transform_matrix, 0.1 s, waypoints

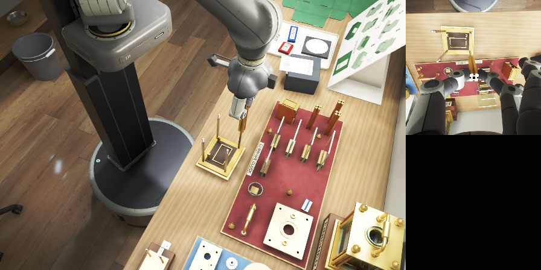R 525 55 233, -2 8 -100, -21 97 9, 10, tips 0 -18 175, 30 96 176, 0 16 177, -30 103 173. Base. Camera 799 -410 885, -38 41 -83, 75 66 -1
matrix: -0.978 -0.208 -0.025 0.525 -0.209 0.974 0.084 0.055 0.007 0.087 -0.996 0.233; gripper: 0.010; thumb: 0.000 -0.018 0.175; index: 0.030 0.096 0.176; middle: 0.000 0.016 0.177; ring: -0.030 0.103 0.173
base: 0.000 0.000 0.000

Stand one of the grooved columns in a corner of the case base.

matrix: -0.980 -0.196 -0.021 0.526 -0.198 0.977 0.085 0.056 0.003 0.088 -0.996 0.195; gripper: 0.000; thumb: 0.000 0.004 0.165; middle: 0.000 -0.017 0.159; ring: -0.030 0.108 0.170
